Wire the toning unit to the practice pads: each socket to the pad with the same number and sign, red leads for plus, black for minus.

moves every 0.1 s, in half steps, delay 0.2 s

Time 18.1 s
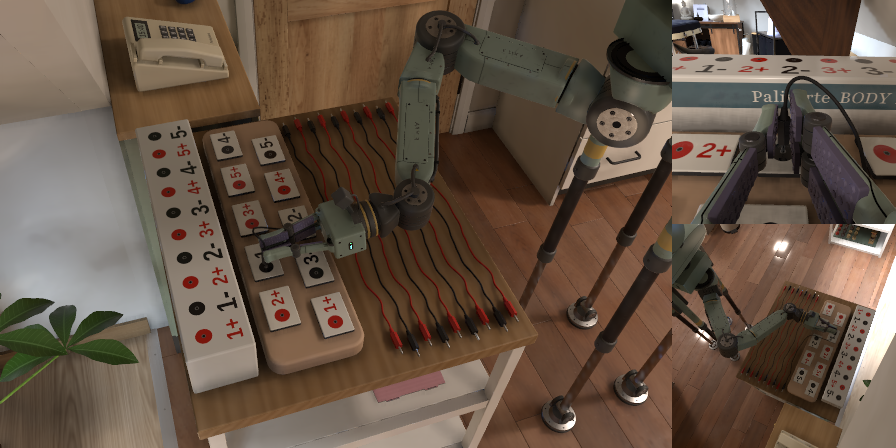C549 R483712420406512469468499595009e558683525

R501516498
R500518500
R500516500
R498520499500500496500
R499524497502500492500
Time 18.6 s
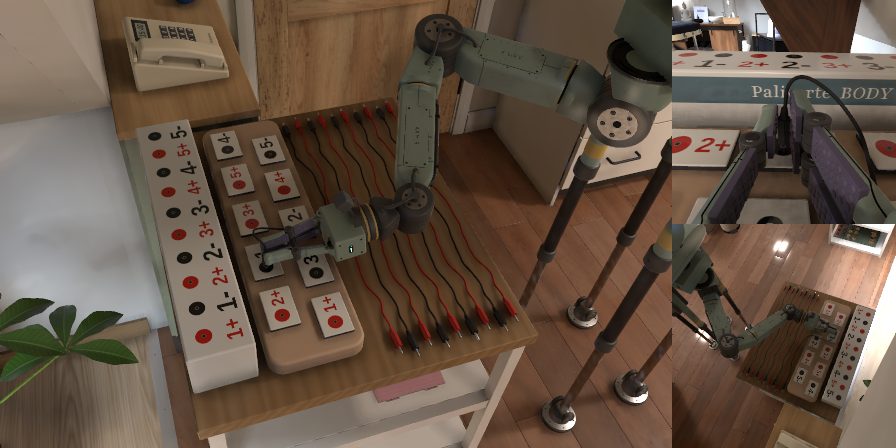C549 R483714420406511469468499595009e557685525

R499528497
R499530497
R498528499502500492500
R496532498
R496538498503500490500
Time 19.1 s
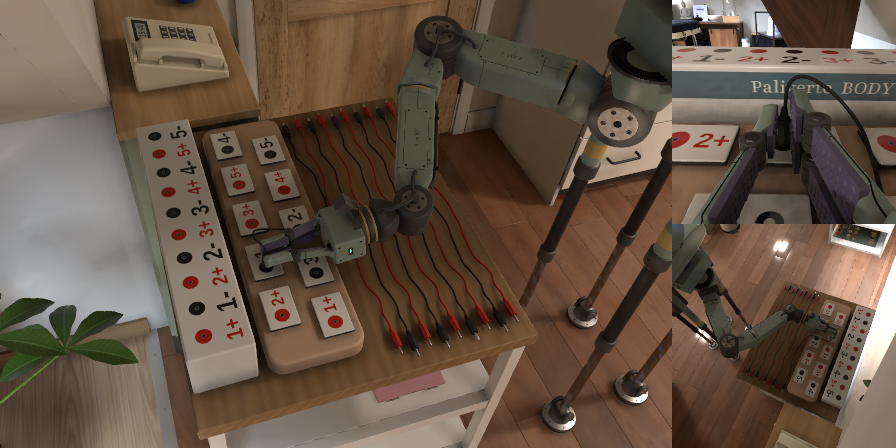C549 R483715420406511469468499595009e557685525

R496542498
R496506498500500500500
hold
hold
hold
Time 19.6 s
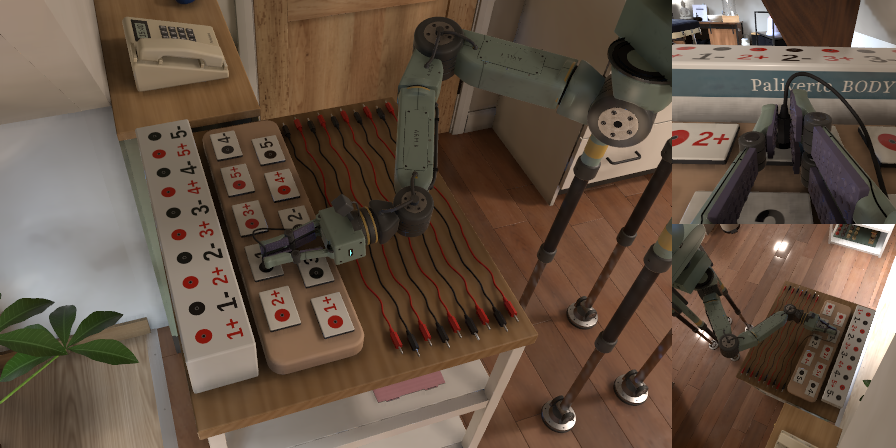C549 R483716420406511469469498595009e557686524

hold
hold
R496500498
hold
R496498498
hold
hold
R500500500500500500500
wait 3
R500500500500500500510
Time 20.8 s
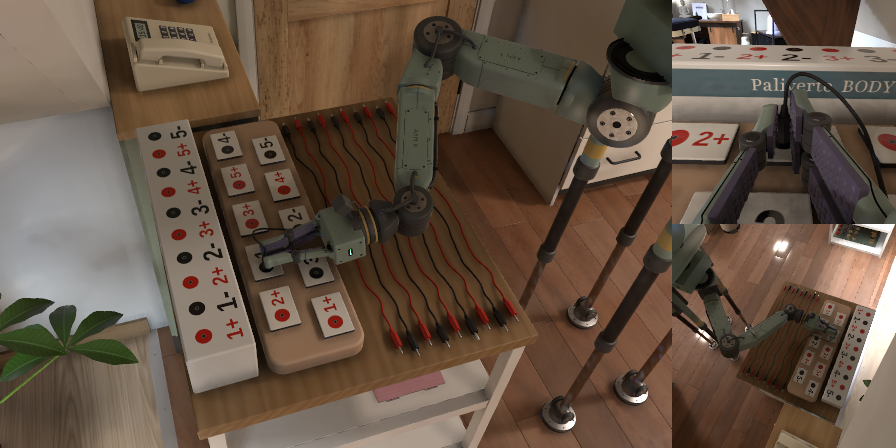C549 R483716420406512469469498595009e557685524

R498500499500500500508
R498498499
hold
hold
R502500501
R512496503
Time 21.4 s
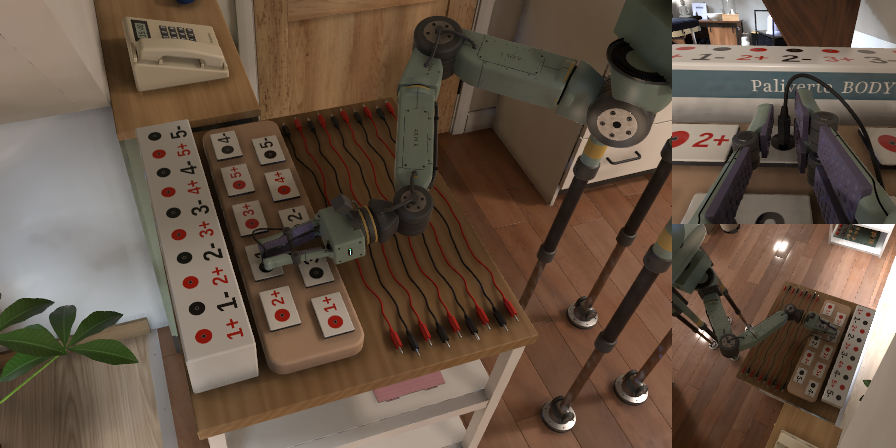C549 R482715420406512469469498595017e557685524

R530488512500496500500
R540476519501486498500
R537462525503466495500
R529456527503448493500
R523456536504442491500
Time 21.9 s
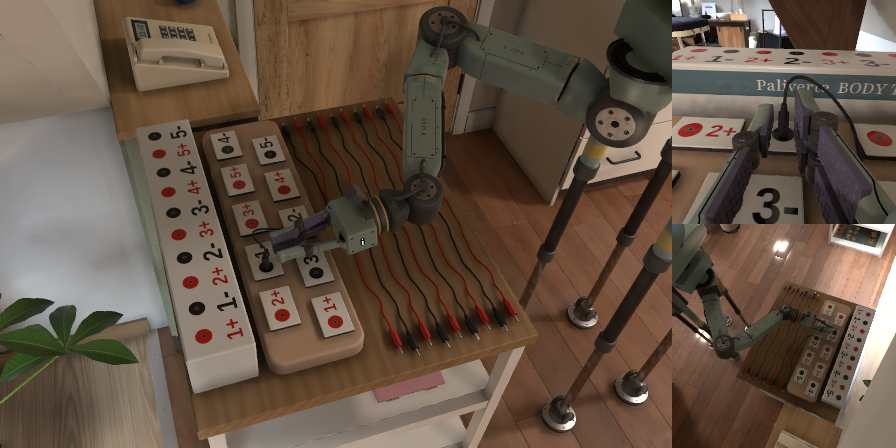C549 R489712422408513463462498593017e560683529

R518458540507440490500
R514456549510440489500
R510460554512442490500
R505462563516442490500
R503464571520444490500
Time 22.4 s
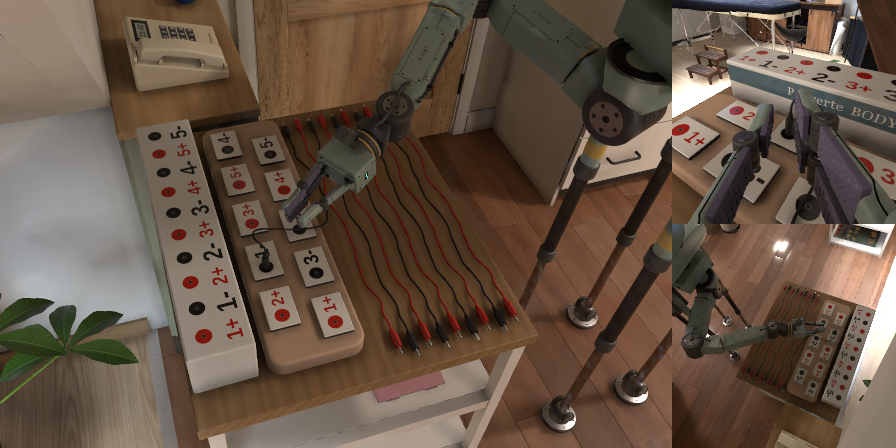C549 R494701432440524424421499562017e579666550

R502466583526448493500
R497470597535450492500e496470480
R492476607543458494500e484488479
R486484616549466495500e477498478
R483494616553476497500e475496474
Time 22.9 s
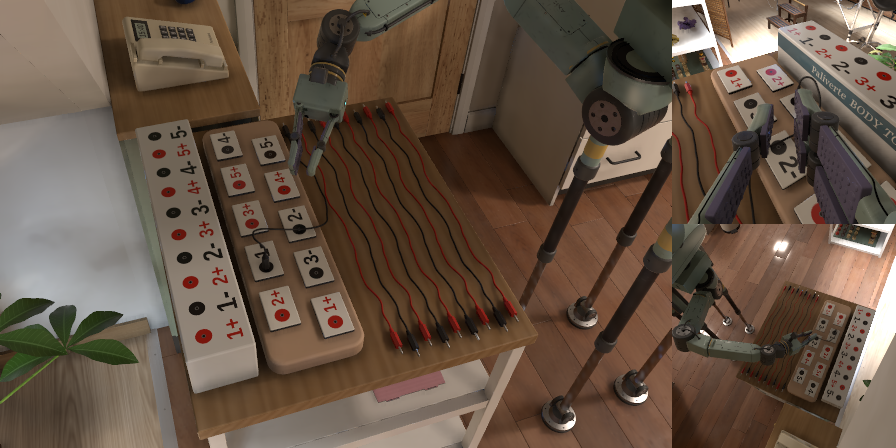C549 R494692453482547414402496519017e585653550

R482502620559482498500e472498471
R479508617560486500500e470502470
R478512618560486500500e465508467
R478518614558484499500e467504464
R478524609559482502500e470494461
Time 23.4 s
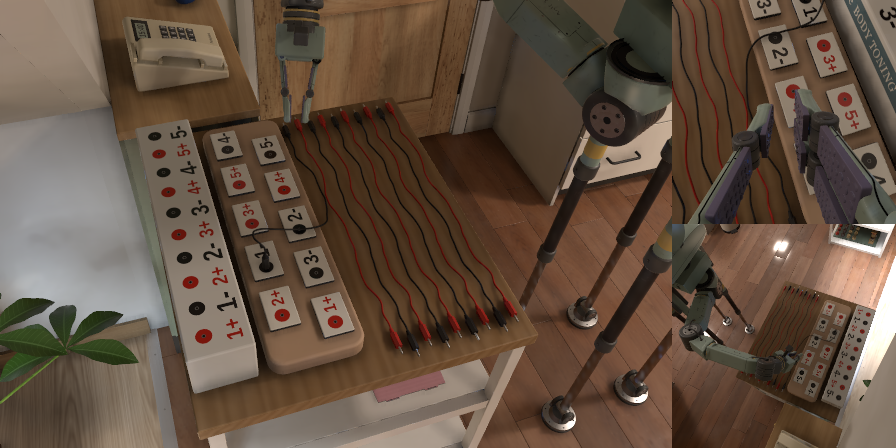C549 R490691484497583444400494498017e579653544

R479528603558478504500e479484461
R481532598556476505500
R485536582548476506500
R489536559538480505500e496502498
R493532537529484505500e497510505
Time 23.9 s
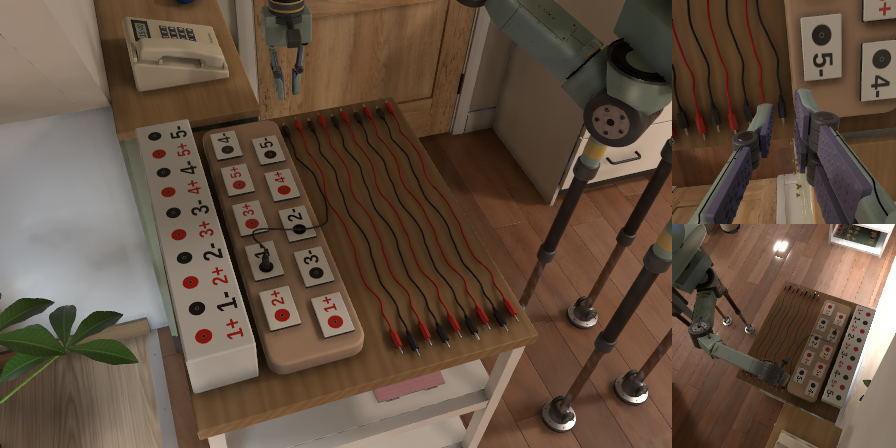C549 R485698511500599489403498478017e573652535

R497522516516492503500e499510506
R498510504508496502500
hold
hold
hold
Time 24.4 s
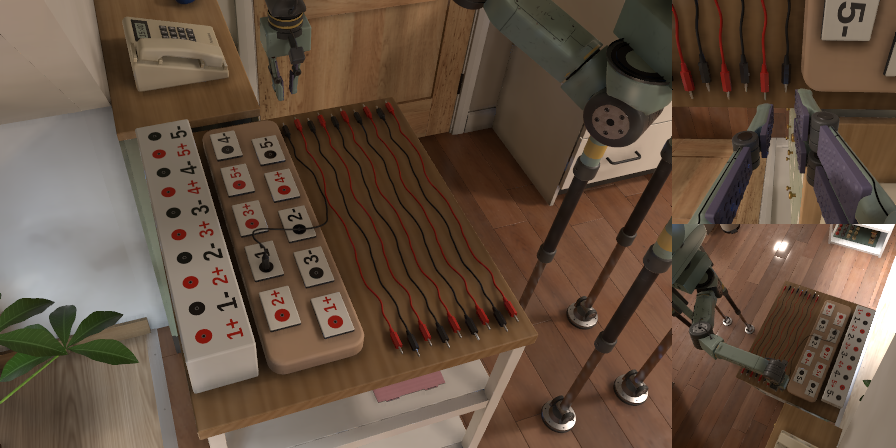C549 R484704517498600506405500468017e572653536

R501514494
R503528488
R506546483498500499500
R508558479
R506566478
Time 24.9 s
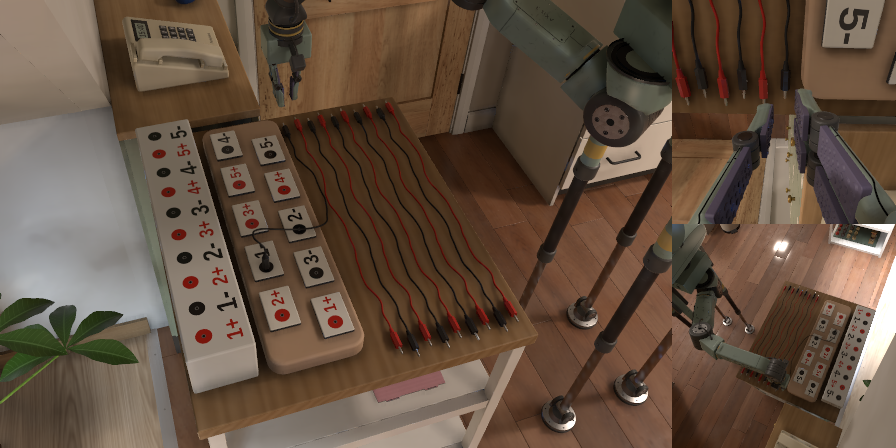C549 R485708516498600507405500468017e572654536

R505566485497500501500
R502562492
R502554496
R500504500
hold
